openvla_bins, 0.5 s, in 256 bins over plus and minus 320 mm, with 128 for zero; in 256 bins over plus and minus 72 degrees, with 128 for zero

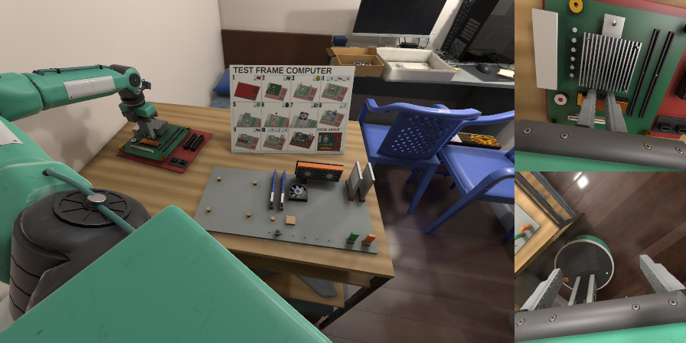R 431 148 257, 0 68 73, 77 47 -44, 110. L -404 -143 833, 0 68 74, 94 24 -23, 13. Base. Head 40 47. Camera 573, 0 -68 -73

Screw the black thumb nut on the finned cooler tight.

128 128 128 128 128 128 255 127 127 129 128 163 167 23 128 128 128 128 128
